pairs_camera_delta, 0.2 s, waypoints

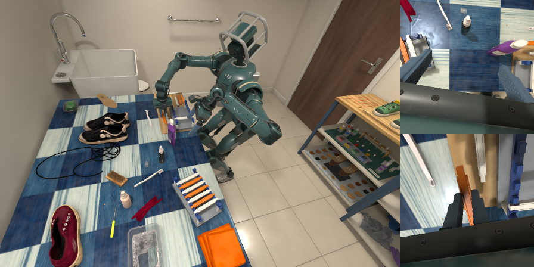R -242 -120 1192, -10 72 69, 93 -18 32, 15. L -48 -44 876, -58 62 52, -10 -69 71, 110. Base. Camera 1594, 10 -72 -69

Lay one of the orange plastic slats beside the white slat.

R: position x=+17 y=-12 z=-8 rotation rx=+1.5 ry=-10.7 rz=-10.5 grip=-4 | L: position x=+0 y=+0 z=+0 | base forward=+0 left=+0 turn_left=+0.0
